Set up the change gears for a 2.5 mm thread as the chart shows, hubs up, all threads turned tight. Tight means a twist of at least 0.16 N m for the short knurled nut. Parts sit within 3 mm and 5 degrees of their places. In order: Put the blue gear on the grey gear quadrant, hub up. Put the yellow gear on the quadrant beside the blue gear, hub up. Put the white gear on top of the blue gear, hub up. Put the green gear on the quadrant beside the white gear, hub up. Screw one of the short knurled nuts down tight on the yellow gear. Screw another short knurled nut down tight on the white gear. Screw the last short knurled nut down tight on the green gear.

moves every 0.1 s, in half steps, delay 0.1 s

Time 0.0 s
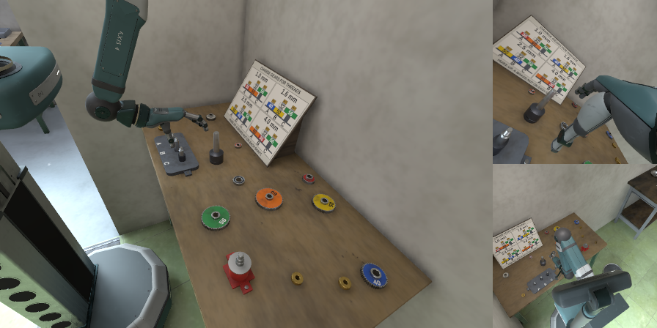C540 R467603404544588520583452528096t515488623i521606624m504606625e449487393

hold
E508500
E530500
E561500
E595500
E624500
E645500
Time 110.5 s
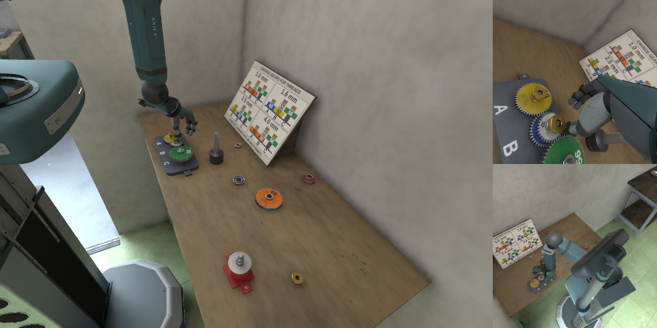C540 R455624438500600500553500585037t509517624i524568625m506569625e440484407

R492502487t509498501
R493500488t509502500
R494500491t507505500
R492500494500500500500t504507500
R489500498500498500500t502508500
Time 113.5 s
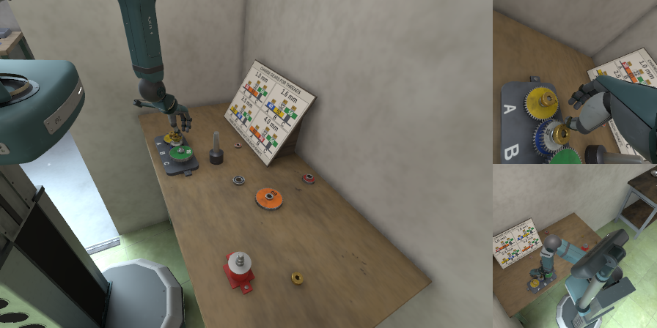C540 R452625443508600497538500593024t511529623i524568625m506569625e436484410

R506502492497494493500t500491501
R503502488497494493500t501491501
R503500485497492493500t503491501
R503500485497492493500t504491502
R501502484497494493500t505491502
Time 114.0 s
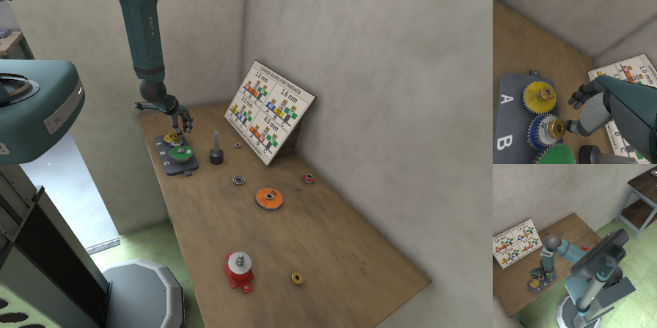C540 R454625442514599496532500595029t509524623i524568625m506569625e437484409

R497502486499494494500t506494501
R493502486499492494500t506495501
R492502487499492494500t507497501
R491502485498492496500t508497501
R491502485498492496500
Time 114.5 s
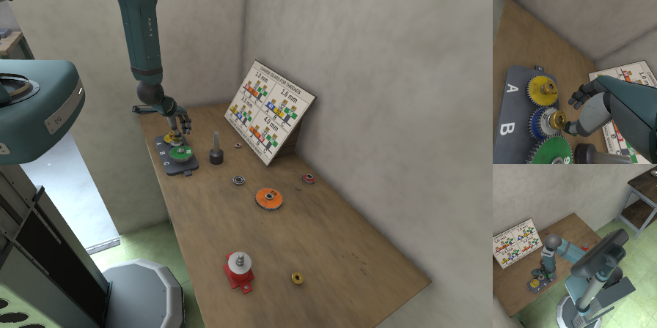C540 R453625439519598496525499597035t510519624i524568625m506569625e438484409

R492500487499492494500t509500500
R491500489499492494500t508502500
R491500492499492494500t504504500
R489502491499492494500t503505500
R489502491499492494500t502506499
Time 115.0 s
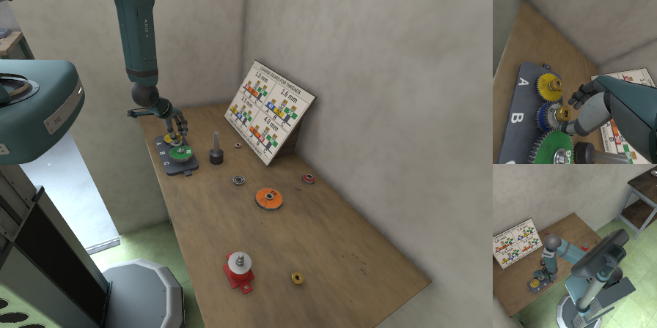C540 R451625436524597496518500598038t517516625i524568625m506569625e437485410

R490502493501494496500t501505499
R490502493501494496500t500504499
R491502492499492494500t499504499
R489502491499492494500t498503500
R490502493498492496500t497501500
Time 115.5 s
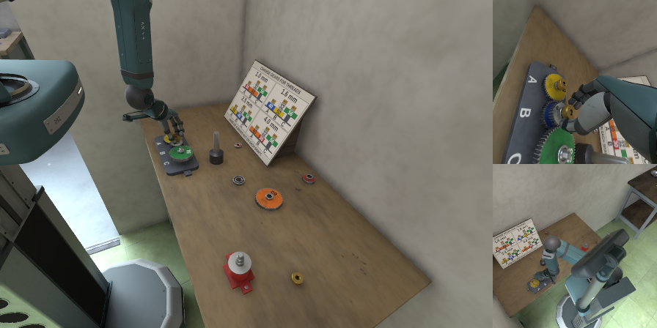C540 R449625434529596497512500599032t518522624i524568625m506569625e436486411

Ri500501500m500501500
Ri500502500
Rm500501500
hold
Rt500508501i500490500m500495500
Rt500511501
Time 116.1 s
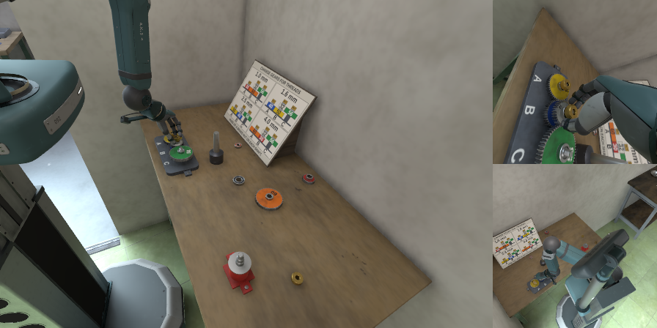C540 R448625433531595497508500600032t515523624i524570625m506570626e435486411

Ri500495500m500494500
Rt500500499i500500499m500494500
Rt500508498i499495499m500497499
Rt502523492i498487496m499491495
R503500499502504504500t503533487i497482494m499487493
R504498501504516512500t503533487
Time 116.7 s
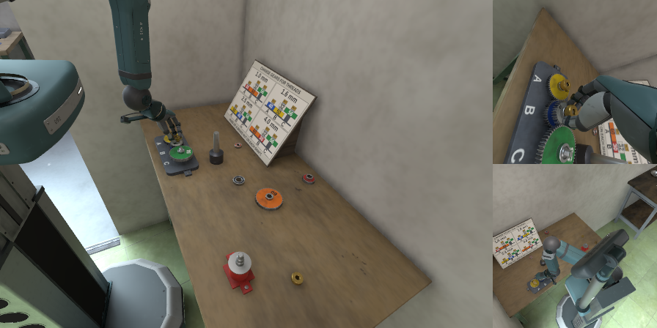C540 R447625433531595497509500600020t515529625i524564626m506564625e435486411

R506498502504526519500t503534486i497482494m500486494
R506498502505530522500t504537484i497480493m500484493
R507498500506532523500t506540481i496479492m499482492
R507498500507532522500
R507498500508532520500t508538483i496482493m499484493
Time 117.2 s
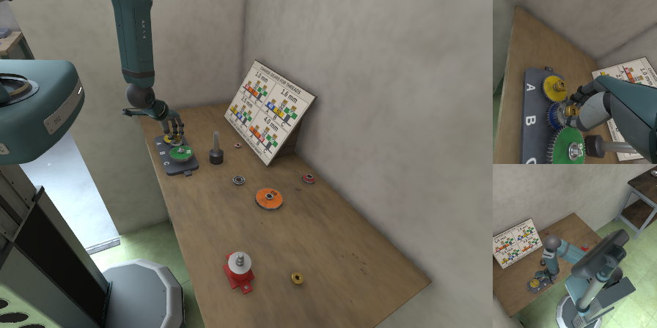C540 R447626433513599496531500595018t512530624i525562625m506564625e437485410

R508498498508532520500t509535484i497483493m500485493
R508498498510532518500t510533486i497484494m500486494
R508498498512532518500t510531488i496486495
R507498497512532518500t510529489m500487495
R508498496512532518500i496486495m500488495
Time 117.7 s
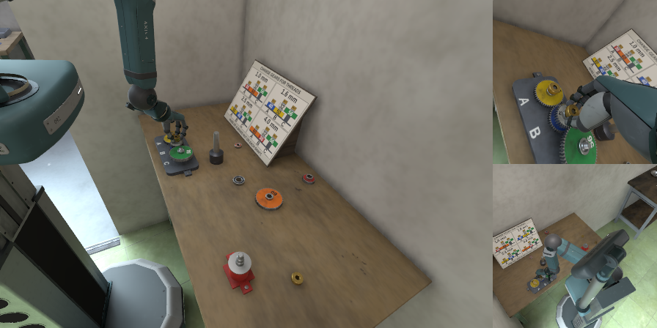C540 R448626433496600503556499583018t511530624i525562626m505564625e439485409

R507498497515532517500t511527490
R505500496516532515500i497486495
R506500494518532517500t513526491m500489496
R506500494518532517500
R505500496517528514500t514527490i496485494m500488495
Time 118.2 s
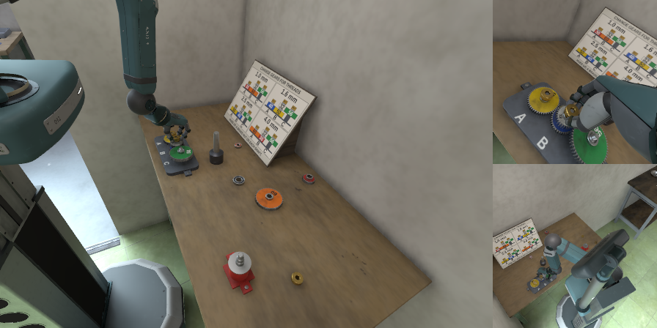C540 R448625433485597519576499565018t510530624i526562626m506564625e441487409

hold
R504500498503506502500
Rt515529489i496484494
Rt516530488i496483493m500487495
Rt510519494i497490496m500492497
Rt502503500i499498500m500498500
Rt500498500i500502500m499502500
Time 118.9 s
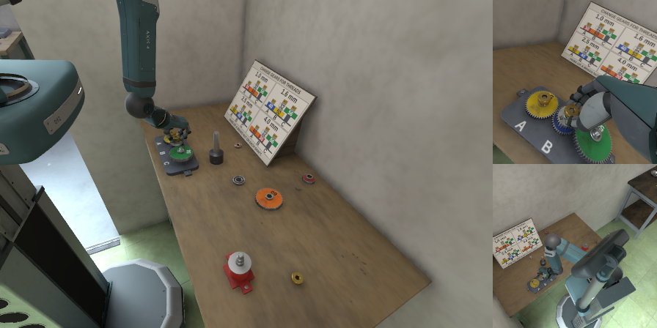C540 R448625433482595526582500558019t510530624i526563626m507565625e442489409

Rt500496500i500504500m499504500
Rt502493500i500509500m500508500
Rt504494500i499508499
R500500500t504497500i499504499m501502500
Rt503500500
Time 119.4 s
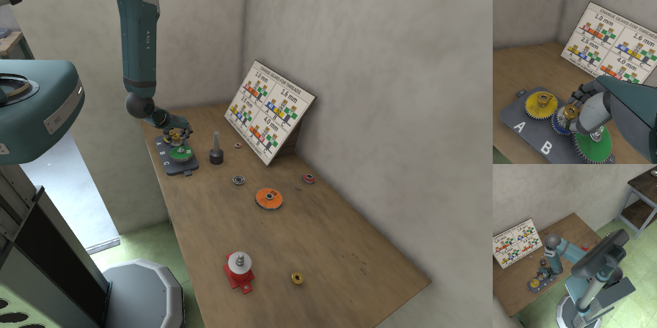C540 R449625433482595526582500557035t512522624i525571626m506572625e442489409

R500500500497496498500t502501500i499499500m500498500
R499498502490484493500
R498498503484474487500t501501500
R498498503482470483500
R498500503484470485500
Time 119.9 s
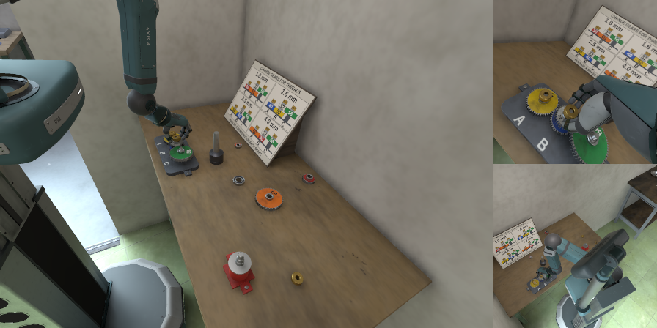C540 R448625433486598517574499567032t514523624i524571625m506570625e441487409

R497498505484470485500
R497498505487470484500
R496500502488468482500
R496500502488468482500
R496500502489470483500
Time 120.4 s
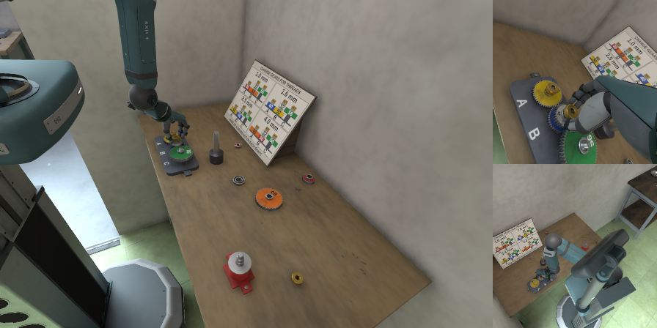C540 R448625433498600502553499585032t515523624i524571625m506570625e439485409

R496500502490470482500
R496500499492470480500
R496500499493470481500
R494500501494470480500
R494500501495470478500
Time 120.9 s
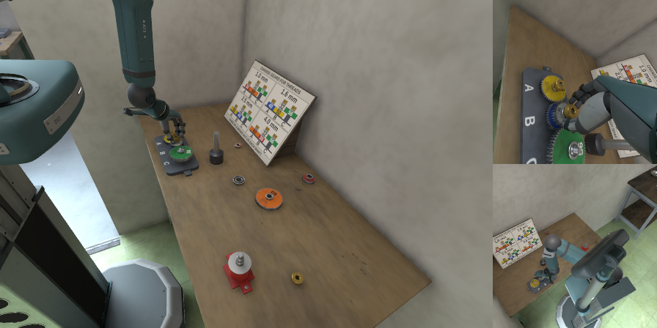C540 R448625433516599496529500596032t515523624i524571625m506570625e437485410

R496500499495470478500
R496502499496474481500
R498502499498484489500
R498500499
R500500500500500500500
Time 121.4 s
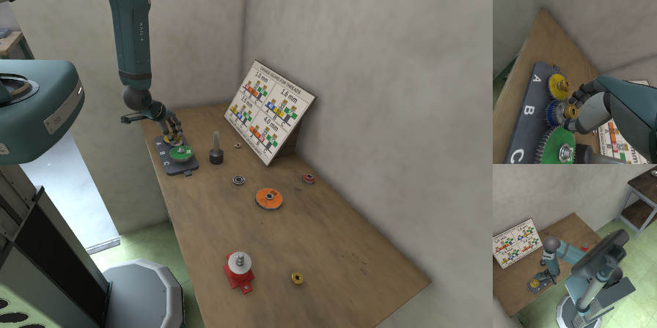C540 R448625433531595497508500600032t515523624i524571625m506570625e436486411

R500500500
Rt501509500i500491500m500491500
Rt501507499i500497500m500497500
Rt500502500i500498500
Rt500505499i499497499m500498499
Rt502521493i498489497m500489496
Rt504535486i498482494m499483493
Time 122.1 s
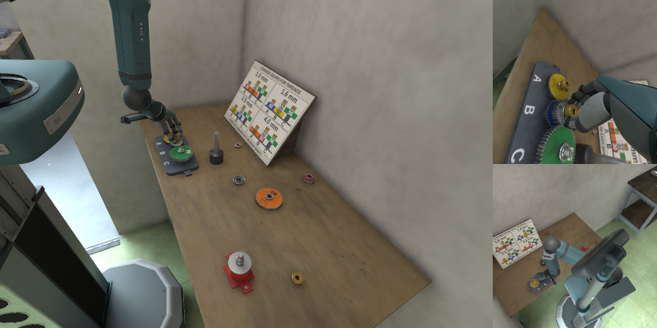C540 R448625433531595497508500600024t515527624i524566625m506566625e436486411

Rt504535485i498482494m499484493
Rt504538482i497481493m499483492
hold
Rt505539481i497481493m499482492
R502498501501504503500
R503498502502516511500
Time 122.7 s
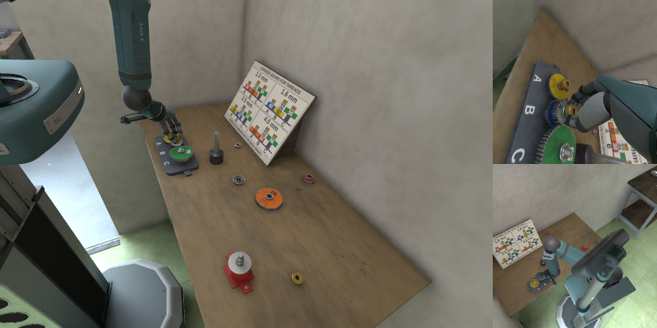C540 R448626433531595497509500600019t515530624i524564625m505563624e436486411

R505498503504526519500
R506498502505530522500
R506498502506532523500
R507498500507532522500
R507498500508532520500
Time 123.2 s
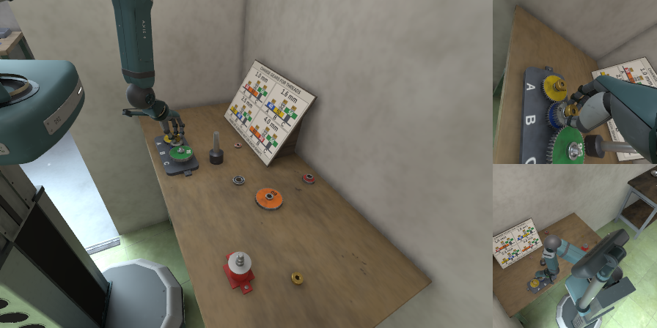C540 R448626433513599496531500595018t511530624i525563625m505563624e437485410

R507498500508532520500
R506498499508532520500t511537482m501483492
R506498499511532519500
R507498497512532518500t514536483i496484494
R505498496512532518500
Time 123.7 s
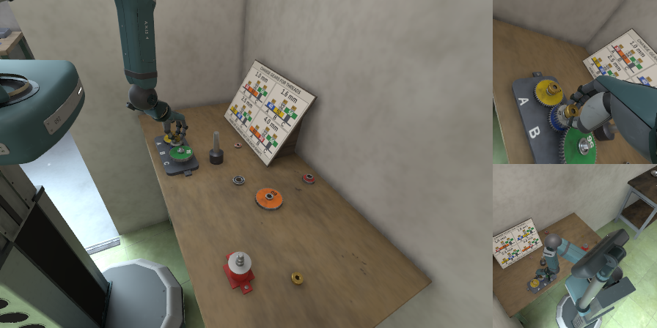C540 R448626433496600503555500583017t507531623i525562625m507564625e439485409

R505498496515532517500t516534484m498483492
R505500496517532518500
R503500495517532518500t518533486i497485494m498484493
R503500495518532517500i496484493
R505500496517528514500t520532486i496483493
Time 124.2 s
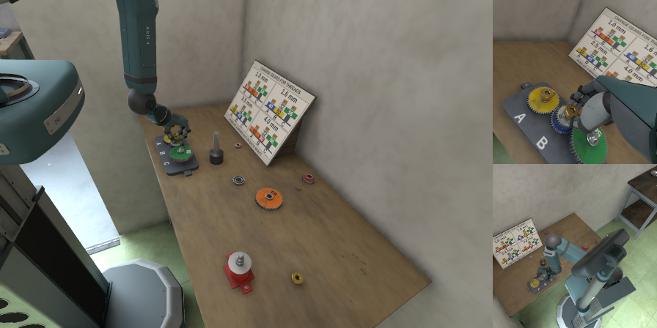C540 R448625433485597519576500565015t505532622i525562625m505563624e441487409

R504500498511518509500t521532486
Rt522533485
Ri497481492m500485493
Rt522533484
R499500502500500500500
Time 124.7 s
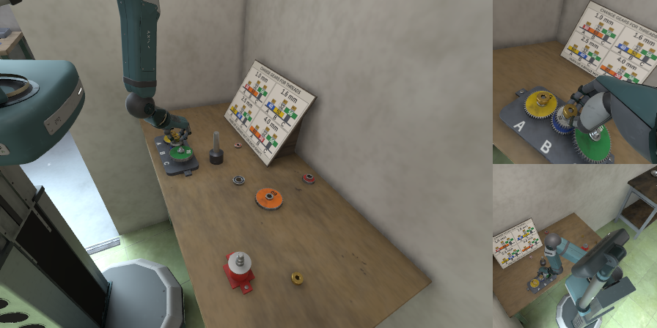C540 R449625432482595526582500557015t507532623i525564625m505561624e442489409

Rt522533484i495479491m500488494
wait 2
Rt514524491i497484494m500492496
Rt505507499i500495499m500498500
Rt500499500i501501500m500501500
R499498504t501497500i501503500m500503500
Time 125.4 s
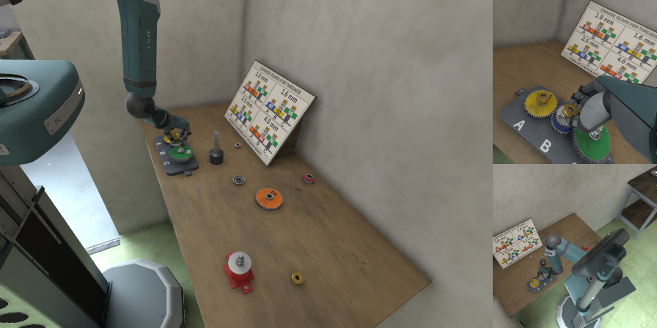C540 R449625432482595526582500557015t507532623i524565625m505561623e442489409

Rt502494500i500505500m500505500
Rt506483501i500515500m501517501
Rt509483501i500510500m502519501
Rt506489501m502510501
R501500498t503498501
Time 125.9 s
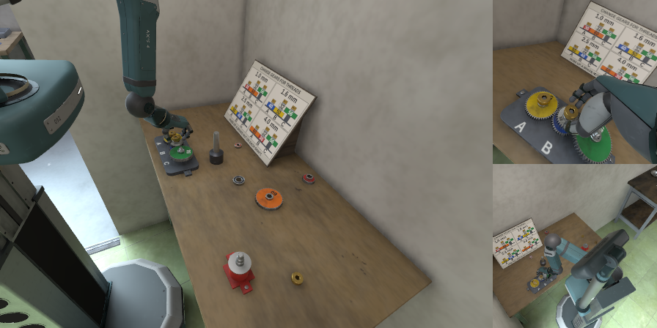C540 R448625433482595526582500557044t512518624i524578626m505577625e442489409

hold
Ri499500500
hold
hold
R498498499
R498496499
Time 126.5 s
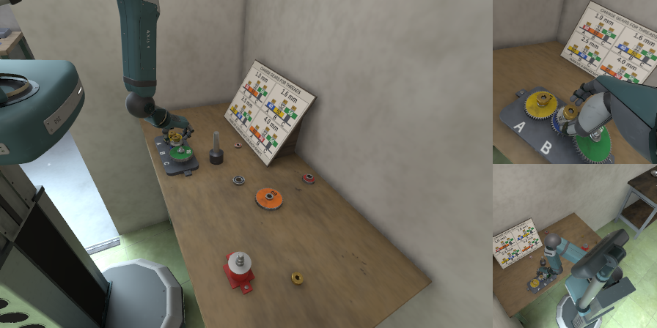C540 R449625433482595526582500557048t515515625i524578625m507578625e442489409

R500486500499496497500
R503472499496494495500
R507458493493490493500
R513454484491490492500
R523460472491492489500
